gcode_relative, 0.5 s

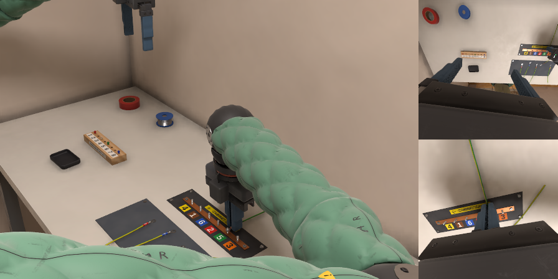R 718 96 820, 7 2 -100, 18 -98 0, 3. L 665 442 1100, 0 0 -100, 0 -100 0, 110. Camera 335 -536 1419, 40 77 -49, 89 -46 0

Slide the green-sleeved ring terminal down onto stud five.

T1 G91 G1 X-0.2 Y-0.4 Z-5.3 A0.0 B0.0 C0.0 S0.3
T2 G91 G1 X0.2 Y-0.4 Z0.0
